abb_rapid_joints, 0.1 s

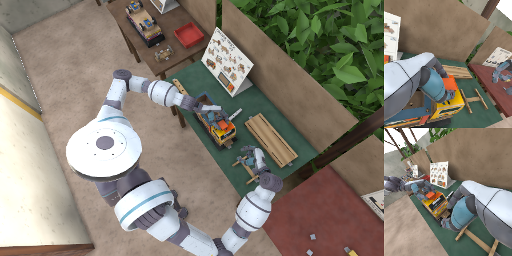R joints 31 40 -9 110 92 -77 15, 569 -173 240, -39 66 -64, 86 50 0, 20, tips 21 29 153, 23 86 155, 9 54 93. L joints 56 58 -64 123 40 -31 92, 598 51 202, 1 -80 -60, -100 -1 0, 22, tips 23 -30 153, 22 -88 155, 9 -56 78. Torso joints 543. Base. Camera 197 -449 1574, 16 39 -91, 84 -54 -9
T_ROB_R: MoveAbsJ [30.7,40.1,-9.1,109.7,92.2,-77.0,15.0], vmax, fine, tool0;
T_ROB_R: g_MoveTo 20.5;
T_ROB_R: Set_thumb [21.3,29.4,152.9];
T_ROB_R: Set_index [22.7,86.2,154.7];
T_ROB_R: Set_middle [8.9,54.4,93.1];
T_ROB_L: MoveAbsJ [55.8,58.4,-64.3,122.7,39.6,-30.5,91.6], vmax, fine, tool0;
T_ROB_L: g_MoveTo 21.6;
T_ROB_L: Set_thumb [23.2,-30.1,153.2];
T_ROB_L: Set_index [22.1,-88.2,154.6];
T_ROB_L: Set_middle [8.6,-56.1,78.3];
Set_torso [542.6];
Set_base [0.0,0.0,0.0];

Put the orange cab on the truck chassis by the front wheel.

T_ROB_R: Set_thumb [21.9,29.5,153.6];
T_ROB_R: Set_index [22.6,86.0,154.7];
T_ROB_R: Set_middle [8.9,54.4,93.2];
T_ROB_L: MoveAbsJ [55.5,58.3,-64.3,122.5,39.3,-30.2,91.6], vmax, fine, tool0;
T_ROB_L: g_MoveTo 7.0;
T_ROB_L: Set_thumb [25.3,-53.2,147.1];
T_ROB_L: Set_index [25.2,-65.4,148.6];
T_ROB_L: Set_middle [8.6,-55.3,78.9];
